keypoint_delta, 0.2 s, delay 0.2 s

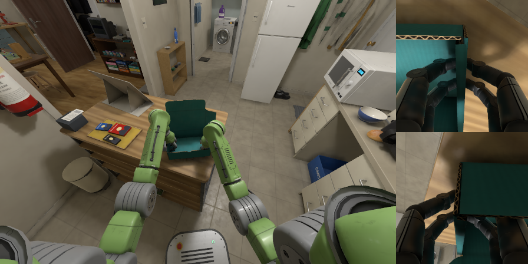R 63 642 464, -3 93 38, -99 4 -16, 4, tips 19 -10 144, 18 10 143, -18 8 144, -18 -12 145. L -167 635 444, -1 99 11, -99 0 -10, 4, tips 18 9 146, 18 -11 145, -18 -10 146, -18 9 145. Base. Head -6 48. Camera 1550, 0 75 67, 100 0 0

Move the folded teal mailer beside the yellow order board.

R502500500495500499504500500t500510495i500484493m500480490r500523488 L502499500504500500495501499t500486493i500519491m500528484r500479490 B501519478 E499500
